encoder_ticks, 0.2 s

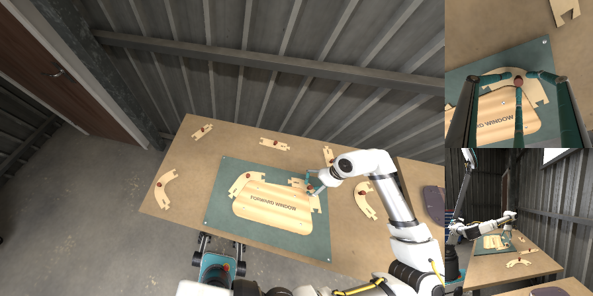R joints 131 70 -98 93 -81 105 -12, 554 -388 885, -3 -1 -100, -81 -58 3, 37, tips 0 -25 200, 22 12 200, -21 12 200. Torso joints 144. Base. Camera 301 2 1633, 47 9 -88, 17 -99 -1
3542,2842,928,3108,1129,3248,1914,37,0,-25,200,22,12,200,-21,12,200,144,0,0,2048

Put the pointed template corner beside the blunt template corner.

3562,2832,941,3098,1128,3277,1915,36,0,-25,200,22,12,200,-21,12,200,144,0,0,2048
